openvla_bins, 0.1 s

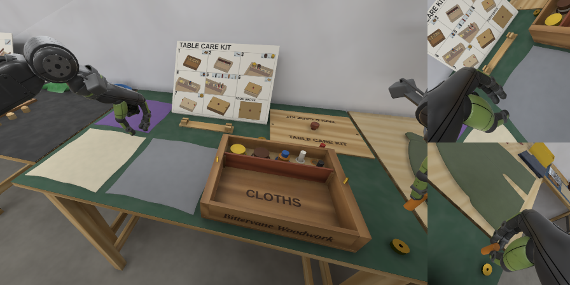R 399 97 344, 0 78 63, 100 3 -5, 7, tips 15 34 125, 24 58 126, 6 55 125, -10 43 57, -22 41 52. L -210 -39 503, 0 78 62, -62 49 -61, 18, tips 14 -31 124, 24 -64 126, 6 -63 125, -10 -40 66, -21 -40 59. Base. Camera 413, 0 -78 -62

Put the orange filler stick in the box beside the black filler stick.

123 119 132 128 128 128 0 128 128 128 128 128 128 128 128 128 128 128 128 128 129 127 128 128 128 128 128 128 46 128 128 128 128 128 128 128 128 128 128 128 128 128 128 128 128 128 128
